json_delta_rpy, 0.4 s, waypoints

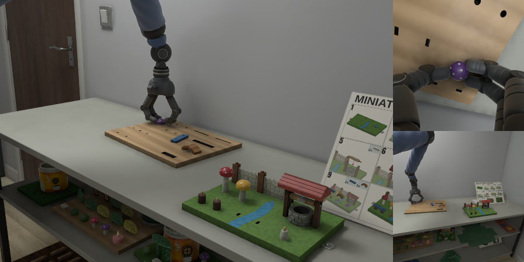R 705 -561 25, 0 0 -100, 4 100 0, 24, tips 0 -25 158, 15 22 160, -15 21 160. Base. Camera -589 -1388 475, 85 44 -30, 47 -88 2

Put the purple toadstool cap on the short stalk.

{"arm": {"position": {"x": 0.4, "y": 0.1, "z": 18.5}, "grip": 0.06, "thumb": {"thumb_x": 0.0, "thumb_y": 6.4, "thumb_z": -2.8}, "index": {"index_x": 0.0, "index_y": -6.0, "index_z": -2.0}, "middle": {"middle_x": 0.0, "middle_y": -5.1, "middle_z": -2.1}}}
